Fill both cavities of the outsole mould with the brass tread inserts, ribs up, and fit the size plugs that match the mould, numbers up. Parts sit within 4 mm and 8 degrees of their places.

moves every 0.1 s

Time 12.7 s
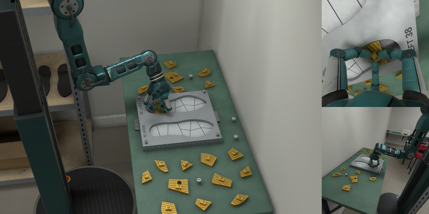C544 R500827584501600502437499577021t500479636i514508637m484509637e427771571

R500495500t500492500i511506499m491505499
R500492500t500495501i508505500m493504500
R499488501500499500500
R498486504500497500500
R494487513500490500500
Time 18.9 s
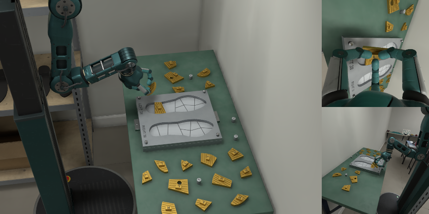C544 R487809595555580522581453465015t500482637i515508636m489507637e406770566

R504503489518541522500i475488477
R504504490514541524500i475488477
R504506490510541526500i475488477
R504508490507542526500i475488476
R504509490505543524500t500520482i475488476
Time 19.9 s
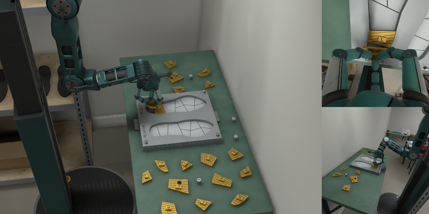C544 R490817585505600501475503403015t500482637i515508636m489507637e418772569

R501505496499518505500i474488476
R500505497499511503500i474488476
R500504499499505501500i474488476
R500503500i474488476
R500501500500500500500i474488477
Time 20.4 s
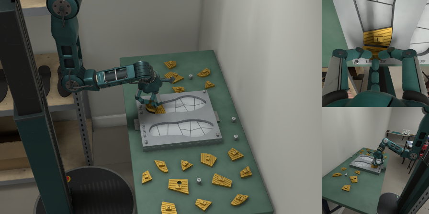C544 R490819584501600500461500408015t500482637i515508636m489507637e418772569

R500501500i474488477
Ri474489477
Ri474489476
Ri474489477
Ri474489477
Ri474489477
Ri474489477
Ri474489477
R499500499i474489477
R498501499497497497500i474489477
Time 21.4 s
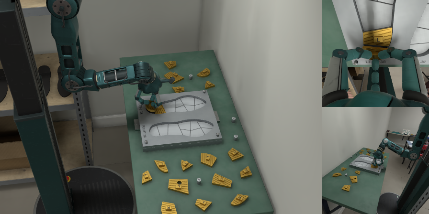C544 R490820584501600500462500408015t500482637i515508636m489507637e417772569

R496502498494494495500i474489477
R497505499495496496500i474489477
R499508499i474489477
R499510500i474489476
R498510501i474489475m524486477
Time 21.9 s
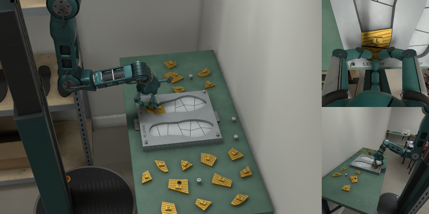C544 R490822583507600495466497406015t500482637i515509637m489506634e415771569

R497512500i474489475m522487481
R496512499i474489475m521488483
R495511499t500520483i475485476m521488482
R495512499
hold
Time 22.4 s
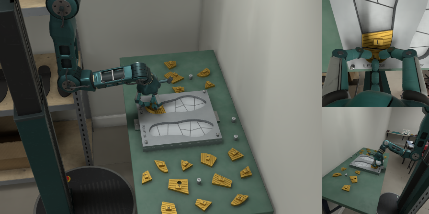C544 R491823583508600495466498406015t500482637i515509636m490506632e415771569

hold
hold
R497509499500500501500t500511492i485492489m512493492
R499505500t500500501i499500500m501499500
R500502500500500501500t500499500i500500501m500500501
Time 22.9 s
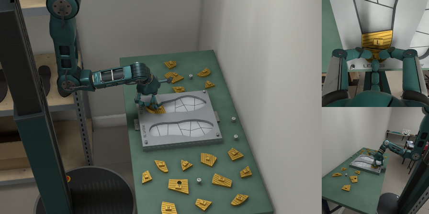C544 R491823583509599495466498406015t500481637i515509636m490506632e414771569

R500501500t500498500i501501501m499501501
R500500500t500497499i502501500m498501500
R500499500t500497500i503502500m497502500
R500496500t500493500i507504500m491505502
R500493500t500493500i507504500m490506503
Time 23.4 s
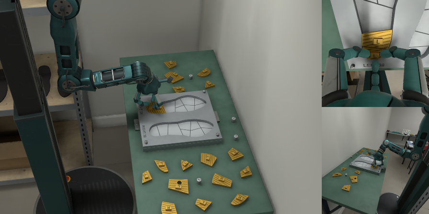C544 R491822583508600495466498406028t500475637i520512637m484509634e414771569

R500492500499500502500t500496500m491505503
R502492501497500506500
R504492503494501514500
R507492504490501521500m498501501
R507493505490501521500
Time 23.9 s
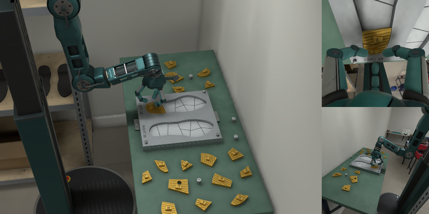C544 R492818584486598485468481407038t500473637i524514637m477513636e427771569

R506494504492501518500
R503496502495501512500
R501497501497500506500
hold
R500500500
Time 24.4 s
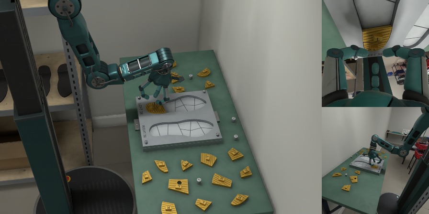C544 R492816585471593479471470409038t500473637i524514637m476514636e440770572

R500502500
hold
hold
hold
hold
R501500502
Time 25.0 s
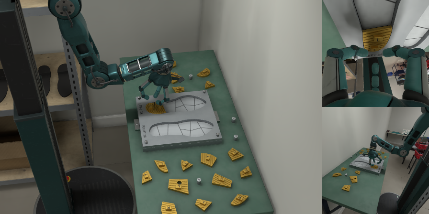C544 R492816585471593479471470409038t500473637i524514637m476514636e440770572

R503500507501501499500
R508500519502502497500
R512500531502503495500
R517500544503506492500
R521500555504509490500
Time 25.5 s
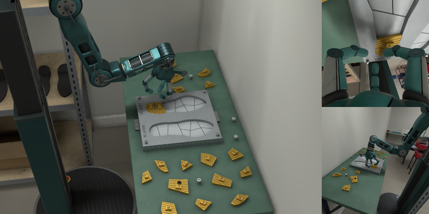C544 R498817597477596483464475410038t500473637i524514637m476514636e443769575

R524499561505511489500
R525500562506513489500
R523502559506514490500
R521504554506514491500
R518506547505512492500
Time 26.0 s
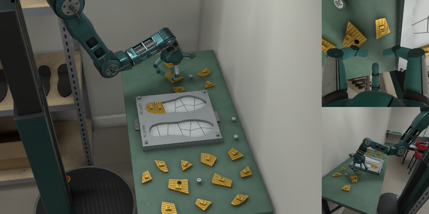C544 R512818629491599494441490420038t500473637i524514637m476514636e449766585

R515509539504511493500
R512511530504509494500
R509513521503507496500
R505514512502504497500
R502512505
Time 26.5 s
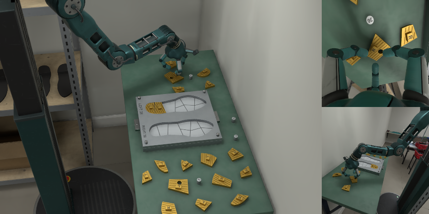C544 R518824643499600499430499429038t500473637i524514637m476514636e453763592

R501508502501501499500
R501504501
R500502500
hold
R500501499
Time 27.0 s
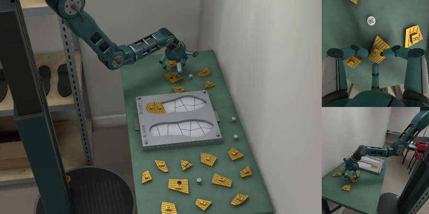C544 R518826644500600500429500429038t500473637i524514637m476514636e453763592

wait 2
R500500500
R500501500t500503500i497498500m502499500
R500507500t500506500i495497500m504497500
R501512500
R501513499t500504500i495497500m504497500
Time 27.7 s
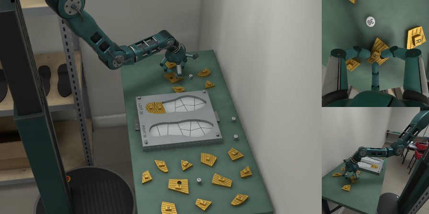C544 R518830644500600500429500429028t500478637i520511637m480512636e453762592

R501510499t500503500i495497500m504497500
R500507500t500503500i495497500m504497500
R500503500t500504500i495497500m502499500
Rt500504499i500500499m500500499
R500501500t500504499i500500499m500500499
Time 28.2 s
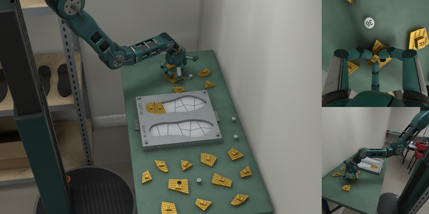C544 R518832643500600500429500429020t500484637i516509637m482510637e454762592

Rt500504499
Rt500504500
Rt500502498i495497497m504497497
Rt500509493i485491489m515491490
Rt500515487i477487480m523487481
Rt500517485i476486477m524486478
Rt500517486
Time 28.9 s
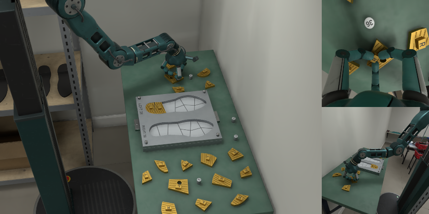C544 R518832643500600500429500429016t500487635i514508636m483510635e454762592

Rm524486479
hold
hold
R500499501
hold
R500499501500500500500
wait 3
R500488499
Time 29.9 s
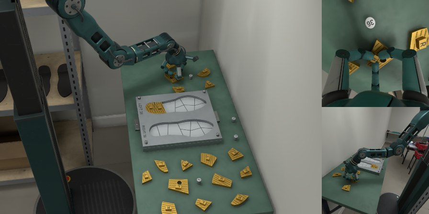C544 R518832644500600500429500429016t500487635i514508636m483510636e454762593

R500477499501500499500
R500471497504500495500
R499469492506501493500
R499470475503504497500
R501473457498506502500
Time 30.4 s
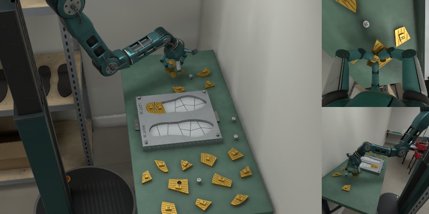C544 R518817637506600505427508432016t500487635i514508636m483510636e447766586

R503485441496509505500
R504496430496512506500
R503501425497514505500
R502500425498514502500
R501499424499515501500
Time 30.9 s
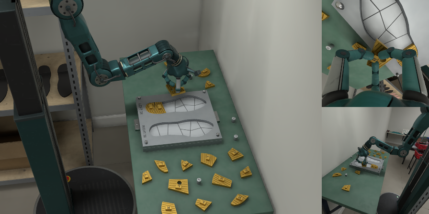C544 R519815599500600501413501450016t500487635i514508636m483510636e441769575

R502499424499516500500
R502500428499517500500
R502501431499516501500
R502502441499514501500
R502503450499512500500
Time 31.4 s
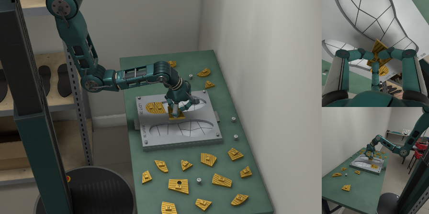C544 R518816564500600501403500476016t500487635i514508636m483510636e437770568

R502504461499509500500
R501505471499507500500
R501506483499504500500
R500506491499502500500
R500503497
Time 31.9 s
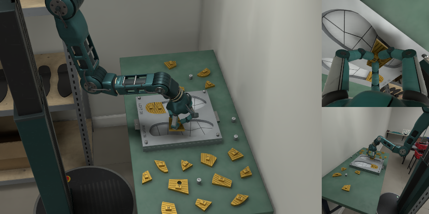C544 R519819553500600501401500485016t500487635i514508636m483510636e437770565

R500501499
R500501500
hold
hold
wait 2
R499502501500501502500
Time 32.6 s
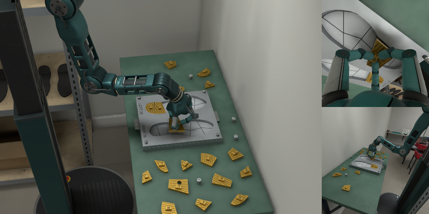C544 R519820553500600500401500485016t500487635i514508636m483510636e437770565

R499505501500501504500
R499507500
R500507500
R500506500
R500505500
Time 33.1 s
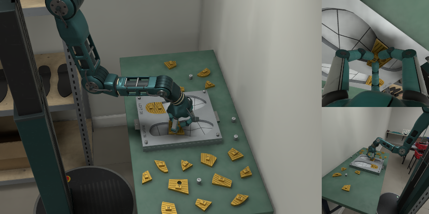C544 R519824553496600500401497486016t500487635i514508636m483510636e439770565

R499504500m525486477
R499504500
R499503500
R498502500
R499500500500501500500
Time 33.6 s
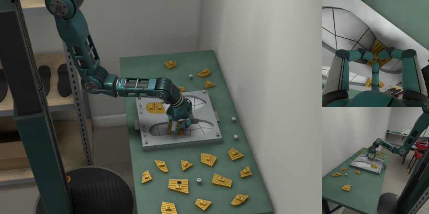C544 R518827553497600500401497486016t500487635i514508636m483510636e438770565

hold
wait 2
R499500499t500509494i486492490m514492490
R499501499t500500499i499500500m501500500
Rt500499500i501500500m499500500
Rt500498500i501501500m499501500
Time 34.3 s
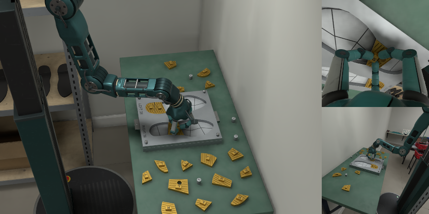C544 R518827553497600500401497487018t500485636i515509637m483510636e438770565

R499500500t500498500i502501500m498501500
R499499500t500498500i502501500m498501500
R500495500t500489500i507504500m493504500
R500492500t500489500i507504500
R499488499m497502500
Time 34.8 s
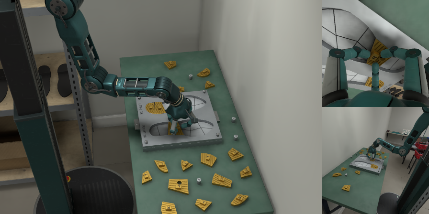C544 R518825553497600500401497487034t500475636i521512636m477513636e438770565

R499485495
R497485484500501500500t500499501
R494487472500502499500
R491492458500503499500
R489497450500503499500
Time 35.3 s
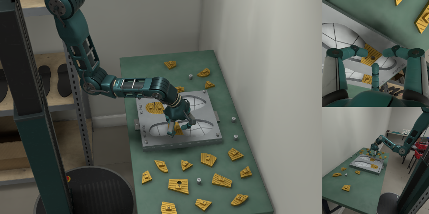C544 R515818542498600501401498490038t500472637i523514637m476514636e438770563

R490499451500502499500
R491500458499502499500
R493500467
R494500475499501500500
R497500485
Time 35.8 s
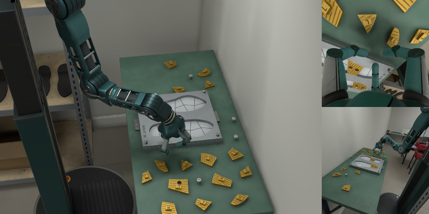C544 R510818521499600500400500493038t500472637i524514637m476514636e439769557

R499500493
R500500498
hold
hold
hold
B500500495
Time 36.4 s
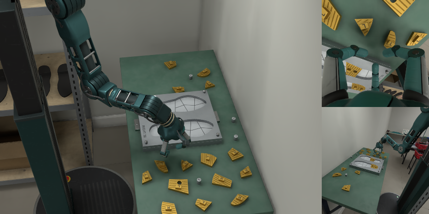C544 R510818519499600500400499493038t500472637i524514637m476514636e439769556

B500500481
B500500463
R499500499 B500500448
R499500498 B500500440
B500500442
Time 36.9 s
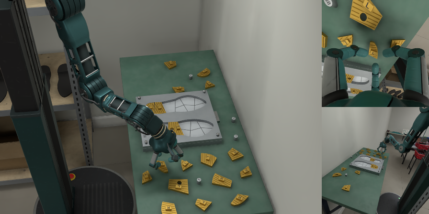C544 R501818502499600500400499509038t500472637i524514637m476514636e438769551

R500500500500501500500 B500500453
B500500470
R501500501500500500500 B502500486
R501500501 B510500487
B523500473
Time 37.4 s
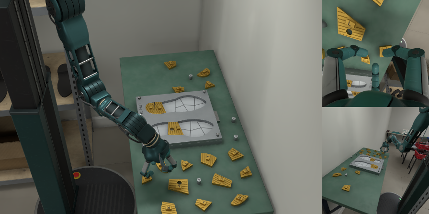C544 R496818493500600500402500519038t500472637i524514637m476514636e438769547

R502501500 B536499455
B546498441
R504502498 B552497434
B554497433
B550497437
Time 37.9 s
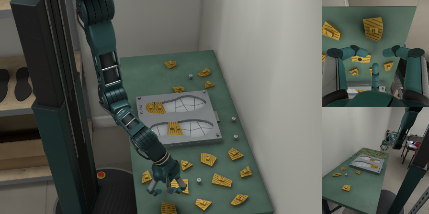C544 R505818471499600500409499540038t500472637i524514637m476514636e457769538

B543498446
B532498461
R498499501 B517499479
hold
R498498503
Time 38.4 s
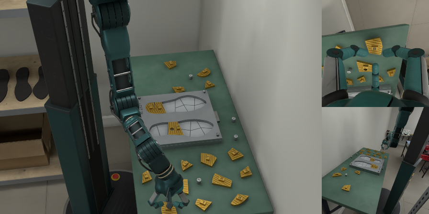C544 R506818461499600501413499550038t500472637i524514637m476514636e468769531

hold
hold
hold
hold
hold
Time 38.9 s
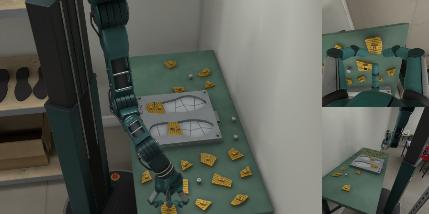C544 R507818461499600500413499549038t500472637i524514637m476514636e468769531

hold
hold
R501507500
R503516499
R503518499500499500500
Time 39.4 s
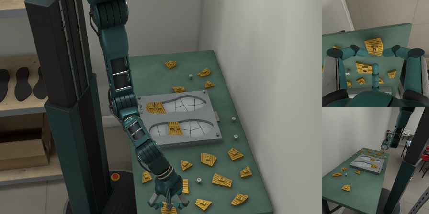C544 R507822461499600500413499549038t500472637i524514637m476514636e468769531

R502515499
R500510499
R500505500
hold
R500501501
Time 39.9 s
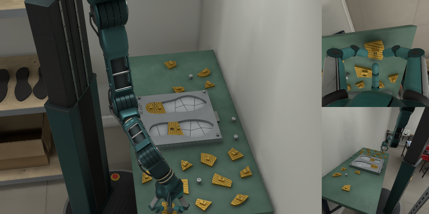C544 R507826461500600500413500549038t500472637i524514637m476514636e468769531

hold
hold
hold
R499507501500500499500t500506500i496497500m504498500
R499513501
R499514501i496497500m504498500
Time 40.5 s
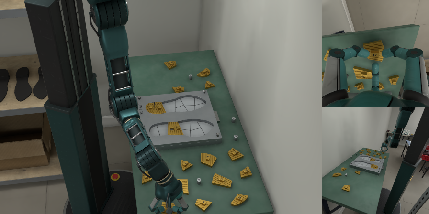C544 R507829461500600500413500549031t500477637i521512637m479512636e468769531

R500510500t500503500i495497500m504498500
R500506500t500503500m504498500
R500503500t500503500i495497500m504498500
Rt500498499i500500499m504498500
Ri500500499m504498500
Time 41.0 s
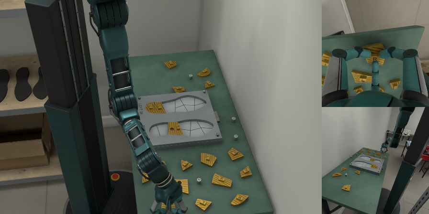C544 R507832461500600500413500549022t500479637i516509637m484509636e468769531

Rm504498500
Rm504498500
R500500500m504498500
Rm504498500
Rt500505498i495497497m505497496
Rt500513493i485491489m514492487
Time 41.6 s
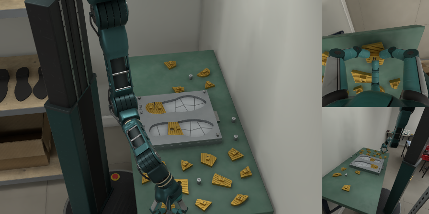C544 R507832462501600500413500549019t500478636i516509636m490506637e468769531

Rt500518489i478487481m520488479
Rt500513492i482490486m516491485
R500497500
R500488500
R500476501
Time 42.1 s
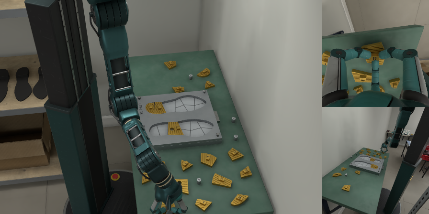C544 R507830461500600500413500549016t500480635i515509636m490506635e467769532

R502467506500497500500t500515490i480489483m519489483
R505464515500494500500t500514491i481489484m517490484
R510471530500487500500t500516489i479488481m520489481
R515482545500480500500t500518488i477487479m522488478
R519492559500472501500t500519487i476486477m522487477
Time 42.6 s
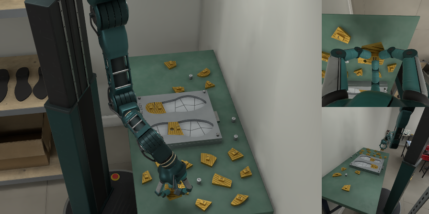C544 R511816473501600499405501532016t500480635i515509636m490506636e466770538

R521498567501467501500
R523500570501463500500
R523499571501461500500
R523499571501459500500
R523500570501458500500
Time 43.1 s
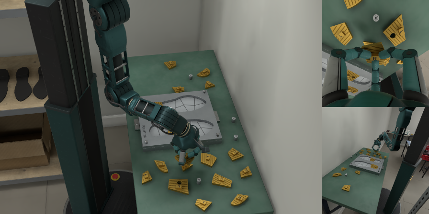C544 R524815509499600499406499466016t500480636i515509636m490506636e462772549

R522501568502459500500
R521501564502461500500
R519501556502466499500
R516503547502471499500
R512505536501478500500
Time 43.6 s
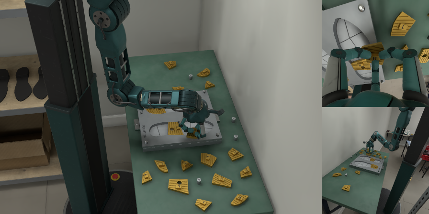C544 R535816540500600499447499415016t500480636i515509636m490506636e465771549

R509505527501484500500
R506505517501491500500
R504505508501495500500
R501504503
R500502501t500519486i475487476m523488477
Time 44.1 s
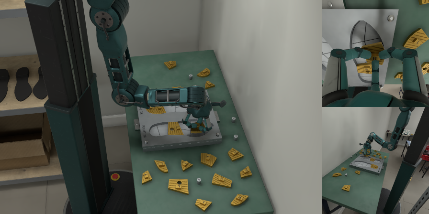C544 R538819548499600500462499407016t500480636i515509636m490506636e468771549

R500501500i475487476m523488477
Ri475487476m523488477
Ri475487476m523488477
Ri475487476m523488477
Ri475487476m523488477
Ri475487476m523488477
Ri475487476m523488477
Ri475487476m523488477
R499500500i475487476m523488478
R499503500500501500500i475488476m523488478
